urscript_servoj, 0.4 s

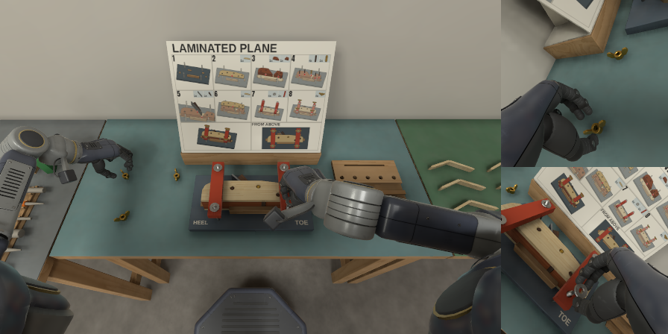R joints 55 58 -109 136 21 -86 65, 342 -94 147, 0 0 -100, 97 26 0, 17, tips 15 32 124, 24 64 125, 7 63 125, -10 43 56, -22 42 51. L joints 75 52 -75 68 83 -69 -64, 490 392 43, 0 0 -100, -69 72 -1, 30, tips 15 -24 124, 24 -69 125, 6 -69 125, -10 -40 66, -22 -39 60. Torso joints 679. Base. Head 0 57. Camera 103 1 667, 54 0 -84, 0 -100 0
servoj([0.9568, 1.0045, -1.8945, 2.3689, 0.3582, -1.5012, 1.1405]) # right
rq_move(211) # right
set_thumb([0.015, 0.032, 0.124]) # right
set_index([0.024, 0.064, 0.125]) # right
set_middle([0.007, 0.063, 0.125]) # right
set_ring([-0.010, 0.043, 0.056]) # right
set_little([-0.022, 0.042, 0.051]) # right
servoj([1.3105, 0.9098, -1.3169, 1.1868, 1.4496, -1.1957, -1.1239]) # left
rq_move(175) # left
set_thumb([0.015, -0.024, 0.124]) # left
set_index([0.024, -0.069, 0.125]) # left
set_middle([0.006, -0.069, 0.125]) # left
set_ring([-0.010, -0.040, 0.066]) # left
set_little([-0.022, -0.039, 0.060]) # left
set_torso([0.679])
set_base([0.000, 0.000, 0.0000])
set_head([0.0016, 0.9993])

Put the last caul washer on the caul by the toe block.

servoj([0.9692, 1.0079, -1.8995, 2.3690, 0.3600, -1.4908, 1.1351]) # right
rq_move(249) # right
set_thumb([0.017, 0.042, 0.121]) # right
set_index([0.023, 0.057, 0.123]) # right
set_middle([0.006, 0.058, 0.123]) # right
set_ring([-0.010, 0.042, 0.056]) # right
set_thumb([0.015, -0.025, 0.125]) # left
set_index([0.024, -0.068, 0.125]) # left
set_middle([0.006, -0.069, 0.124]) # left
set_ring([-0.010, -0.040, 0.067]) # left
set_little([-0.021, -0.039, 0.060]) # left
set_base([0.000, 0.000, 0.0001])
